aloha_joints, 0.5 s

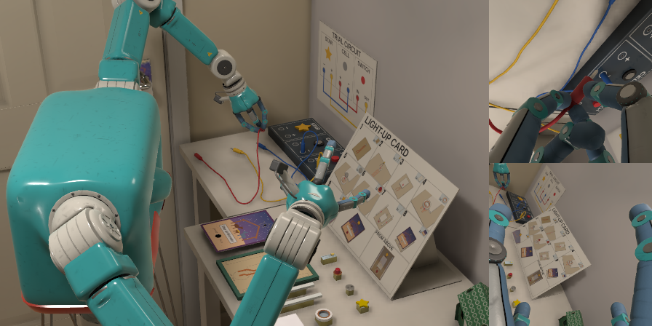R joints 36 46 8 118 106 -66 78, 437 -194 432, 32 94 -11, 94 -33 -12, 126, tips 0 -73 123, 72 0 123, 0 72 123, -72 0 123. L joints -3 121 -40 107 -52 16 83, 355 612 133, 47 1 -88, -13 99 -6, 0, tips 0 25 123, 9 0 125, 0 17 79, -7 0 124. Torso joints 459. Base. Camera 290 -1390 1159, 1 87 -50, 100 -2 -2
[-0.051, 2.120, -0.699, 1.866, -0.904, 0.280, 1.442, 0.00, 0.000, 0.025, 0.123, 0.009, 0.000, 0.125, 0.000, 0.017, 0.079, -0.007, 0.000, 0.124, 0.630, 0.807, 0.133, 2.059, 1.843, -1.145, 1.354, 1.00, 0.000, -0.073, 0.123, 0.072, 0.000, 0.123, 0.000, 0.072, 0.123, -0.072, 0.000, 0.123, 0.459, 0.000, 0.000, 0.000]

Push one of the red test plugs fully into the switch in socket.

[0.101, 2.105, -0.832, 1.960, -0.626, 0.133, 1.502, 0.00, 0.000, 0.025, 0.123, -0.001, 0.000, 0.120, 0.000, 0.017, 0.080, 0.003, 0.000, 0.119, 0.630, 0.807, 0.134, 2.059, 1.844, -1.145, 1.353, 1.00, 0.000, -0.073, 0.123, 0.072, 0.000, 0.123, 0.000, 0.072, 0.123, -0.072, 0.000, 0.123, 0.459, 0.000, 0.000, 0.000]
